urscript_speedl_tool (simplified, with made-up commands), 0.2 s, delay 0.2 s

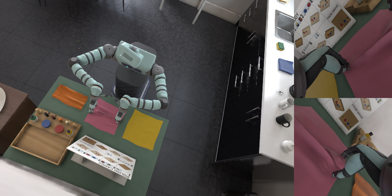R -164 1389 516, -1 100 -2, -35 -2 -94, 55, tips 12 6 105, 18 72 106, 3 73 106. L 28 1378 435, -1 100 -2, 35 2 94, 0, tips 13 -29 104, 18 -40 105, 4 -43 103. Base. Camera 2214, 17 89 42, 98 -19 0

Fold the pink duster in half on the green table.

right: speedl(in_tool([0.004, 0.003, 0.022, 0.00, 0.00, 0.00]), a=5)
right: rq_move(82)
right: set_thumb([0.000, 0.000, 0.000])
right: set_index([0.000, 0.000, 0.000])
right: set_middle([0.000, 0.000, 0.000])
left: speedl(in_tool([0.000, 0.000, 0.000, 0.00, 0.00, 0.00]), a=5)
left: rq_move(255)
left: set_thumb([0.000, 0.000, 0.000])
left: set_index([0.000, 0.000, 0.000])
left: set_middle([0.000, 0.000, 0.000])
set_base([0.000, 0.000, 0.00])
